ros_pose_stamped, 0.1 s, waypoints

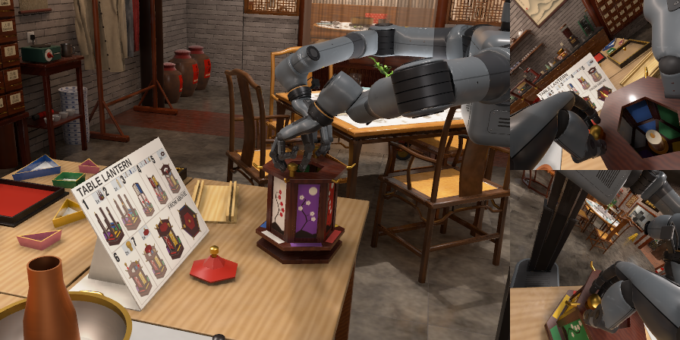R 495 -17 257, 0 1 -100, -76 66 1, 29, tips 17 24 123, 26 70 125, 6 70 125, -13 41 66. L 525 152 259, -1 0 -100, -100 -8 1, 29, tips 17 -24 124, 26 -70 125, 6 -70 125, -13 -40 66. Base. Camera 287 1460 712, 23 -91 -33, -97 -26 3
right_pose: {position: {x: 0.4951, y: -0.0169, z: 0.2566}, orientation: {x: 0.415, y: -0.910, z: -0.004, w: 0.000}}
right_gripper: {position: 0.0291}
right_thumb: {thumb_x: 0.0168, thumb_y: 0.0241, thumb_z: 0.1235}
right_index: {index_x: 0.0256, index_y: 0.0697, index_z: 0.1251}
right_middle: {middle_x: 0.0056, middle_y: 0.0696, middle_z: 0.1249}
right_ring: {ring_x: -0.0131, ring_y: 0.0405, ring_z: 0.0663}
left_pose: {position: {x: 0.5251, y: 0.1515, z: 0.2585}, orientation: {x: 0.736, y: -0.677, z: -0.002, w: 0.004}}
left_gripper: {position: 0.0293}
left_thumb: {thumb_x: 0.0169, thumb_y: -0.0240, thumb_z: 0.1235}
left_index: {index_x: 0.0256, index_y: -0.0697, index_z: 0.1250}
left_middle: {middle_x: 0.0056, middle_y: -0.0701, middle_z: 0.1250}
left_ring: {ring_x: -0.0131, ring_y: -0.0399, ring_z: 0.0664}
base: {forward: 0.0000, left: 0.0000, turn_left: 0.000}

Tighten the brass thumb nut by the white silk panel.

right_pose: {position: {x: 0.4936, y: -0.0167, z: 0.2573}, orientation: {x: 0.413, y: -0.911, z: -0.002, w: 0.000}}
right_gripper: {position: 0.0292}
right_thumb: {thumb_x: 0.0162, thumb_y: 0.0232, thumb_z: 0.1235}
right_index: {index_x: 0.0251, index_y: 0.0692, index_z: 0.1249}
right_middle: {middle_x: 0.0056, middle_y: 0.0704, middle_z: 0.1249}
right_ring: {ring_x: -0.0132, ring_y: 0.0405, ring_z: 0.0664}
left_pose: {position: {x: 0.5237, y: 0.1514, z: 0.2581}, orientation: {x: 0.736, y: -0.677, z: -0.004, w: 0.002}}
left_thumb: {thumb_x: 0.0172, thumb_y: -0.0242, thumb_z: 0.1236}
left_index: {index_x: 0.0253, index_y: -0.0697, index_z: 0.1251}
left_ring: {ring_x: -0.0133, ring_y: -0.0400, ring_z: 0.0660}
base: {forward: -0.0006, left: 0.0000, turn_left: 0.000}
